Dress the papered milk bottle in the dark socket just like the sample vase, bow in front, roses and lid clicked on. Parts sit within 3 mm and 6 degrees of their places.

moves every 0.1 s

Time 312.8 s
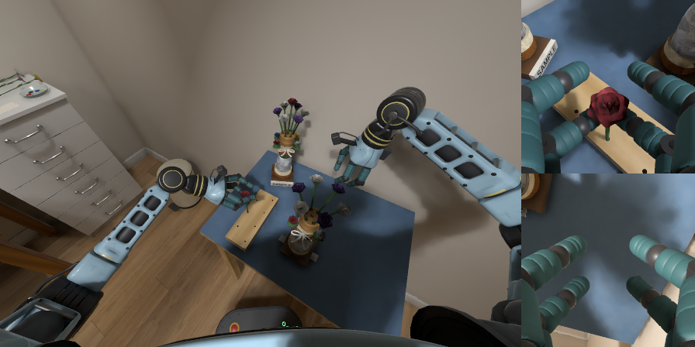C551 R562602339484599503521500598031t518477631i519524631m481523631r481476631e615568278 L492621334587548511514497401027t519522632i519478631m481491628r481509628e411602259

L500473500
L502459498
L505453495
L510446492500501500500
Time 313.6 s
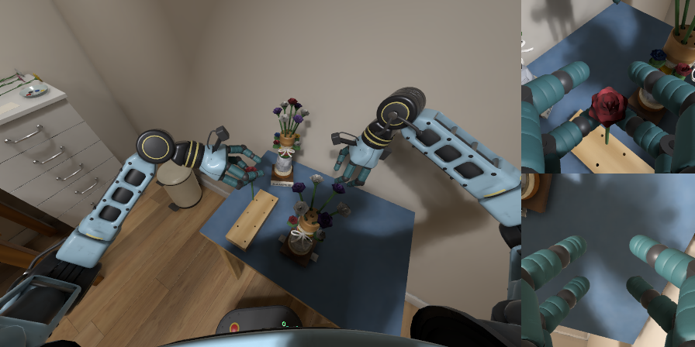C551 R562602339484599503521500598031t518477631i519524631m481523631r481476631e615568278 L499585330587548510512498401027t519522632i519478631m481492628r481509628e410596270

L516435487500502499500
L516435487501503499500
L516435487
L516435487501503499500
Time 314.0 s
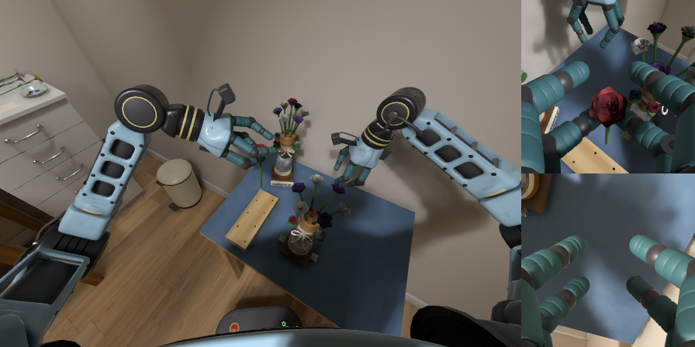C551 R562602339484599503521500598031t518477631i519524631m481523631r481476631e615568278 L504562326587548508510499400027t519522632i519478631m481492628r481509628e413588281

L516435487
L516435487500502499500
L516435487500502499500
L515435487501502499500
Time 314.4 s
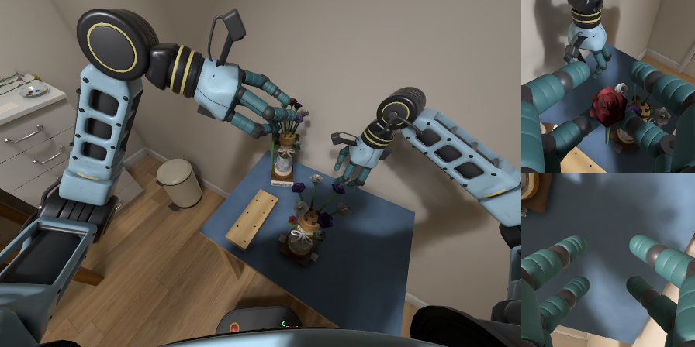C551 R562602339484599503521500598031t518477631i519524631m481523631r481476631e615568278 L510539322588548506507499400027t519522632i519478631m481492628r481509628e420574293

L515435487501502499500
L515437487501502499500
L515440487501502499500
L517452486501502499500
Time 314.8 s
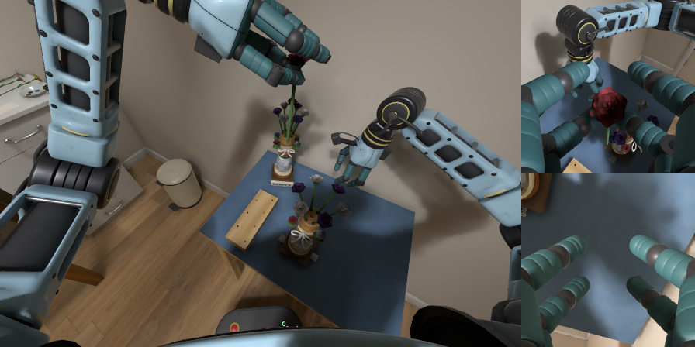C551 R562602338484599503521500598031t518477631i519524631m481523631r481476631e615568278 L516517318588548504504500400027t519522632i519478631m481492628r481509628e428557300

L520466484
L523484482500501499500
L525501481500501499500
L521521484
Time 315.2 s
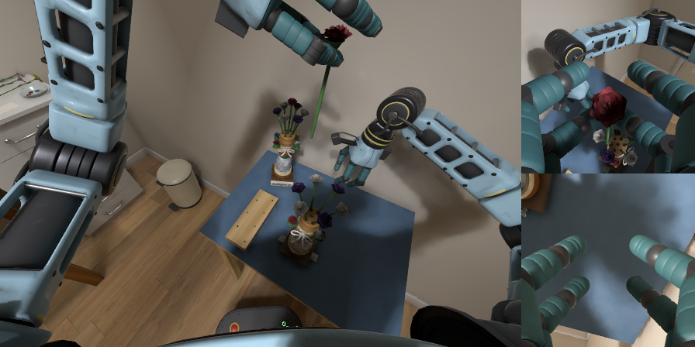C551 R562602339484599503521500598031t518477631i519524631m481523631r481476631e615568278 L525512312588547502503500400027t519522632i519478631m481492628r481509628e435549302

L515538488500502499500
L510552491
L509560492500502500500
L509564492500502500500
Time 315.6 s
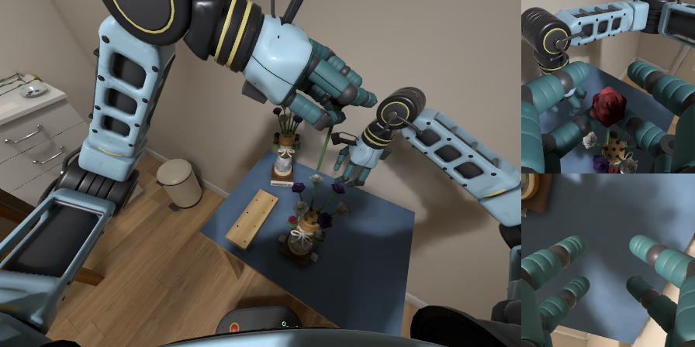C551 R561602339484599503521500598031t518477631i519524631m481523631r481476631e615568278 L529531309588547501501500400027t519522632i519478631m481492628r481509628e434562300

L510566491500503500500
L510566491
L509564492500502500500
L507554493500502501500
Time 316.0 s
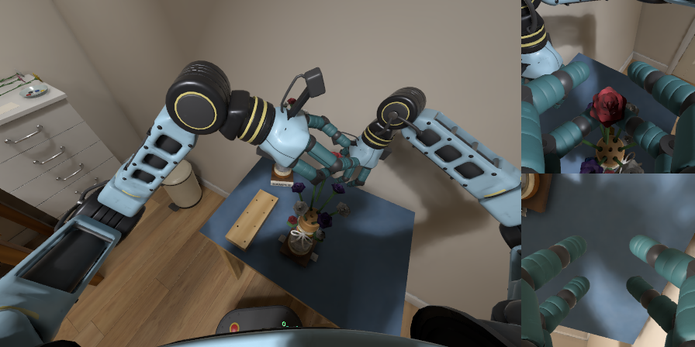C551 R562602339484599503521500598031t518477631i519524631m481523631r481476631e615568278 L533554307589546498498500400027t519522632i519478631m481492628r481509628e430578294

L505542494
L503525496
hold
hold
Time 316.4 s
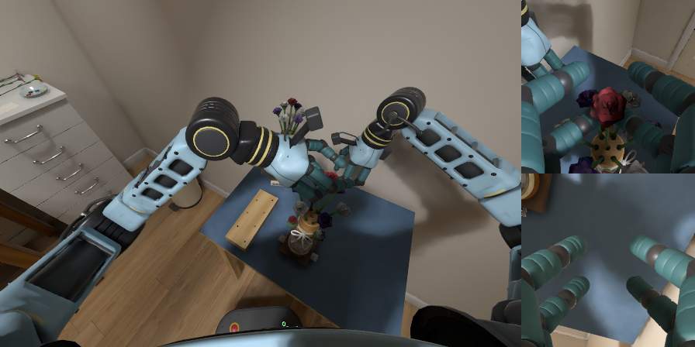C551 R562602339484599503521500598031t518477631i519524631m481523631r481476631e615568278 L535563305588547497497500400027t519522632i519478631m481492628r481509628e429584290

hold
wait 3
L498499498
hold
hold
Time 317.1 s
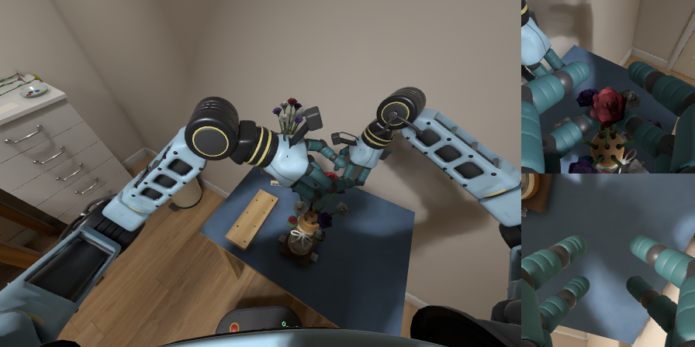C551 R562602339484599503521500598031t518477631i519524631m481523631r481476631e615568278 L534563305588547497497500400027t519522632i519478631m481492628r481509628e428584290

L499499499
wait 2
L497502499499500499500
L495504500
L495507500
L497508499499500500500
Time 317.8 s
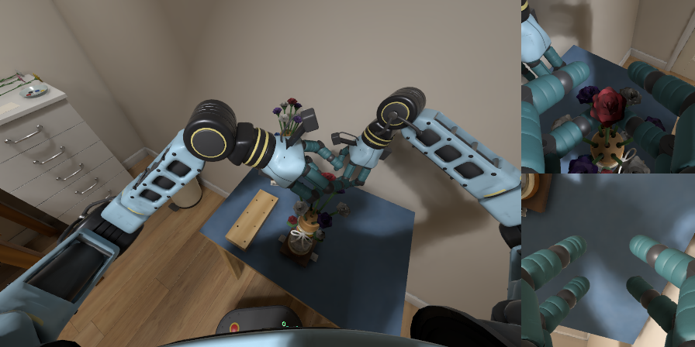C551 R562602339484599503521500598031t518477631i519524631m481523631r481476631e615568278 L533564306588547497497499400027t519522632i519478631m481492628r481509628e427585289

L498509499
L499510499
L499513499
L499514498
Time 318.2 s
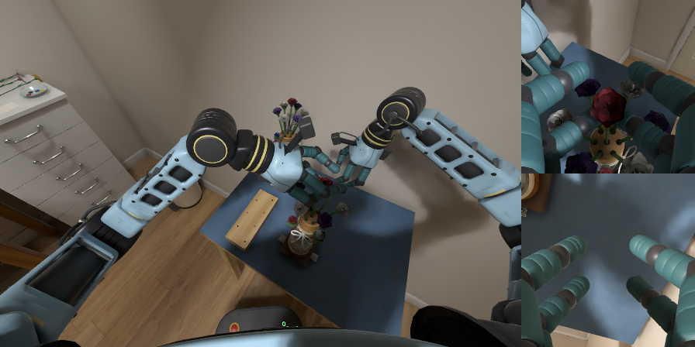C551 R562602339484599503521500598031t518477631i519524631m481523631r481476631e615568278 L533568306588547497497498400027t519522632i519478631m481492628r481509628e426587287

L499510498
hold
hold
hold
Lm500503499r500497499
